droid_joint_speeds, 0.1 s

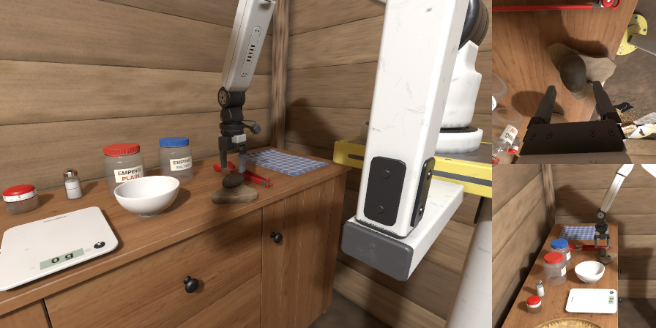R joints 0 44 109 0 27 77, 532 0 87, 0 0 -100, -97 -22 0, 58. Camera 9 393 287, 73 -62 -29, -65 -76 -1

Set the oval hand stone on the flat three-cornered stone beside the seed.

[-0.01, -0.55, 0.28, 0.00, 0.27, 0.01, 0.08]
